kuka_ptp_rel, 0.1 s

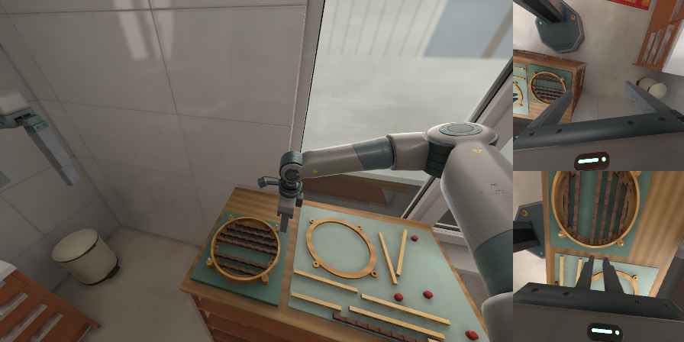R joints 96 32 -110 109 -91 72 5, 564 -135 183, 0 0 -100, 94 -33 0, 21. L joints 128 67 -99 109 113 -110 45, 474 426 499, 0 0 -100, 0 100 0, 128. Torso joints 801. Base. Camera 143 -5 741, 80 -6 -59, -7 -100 0

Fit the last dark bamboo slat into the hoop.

R: PTP_REL {A1 -0.23, A2 2.45, A3 -1.02, A4 3.19, A5 -1.89, A6 -0.43, A7 1.10}
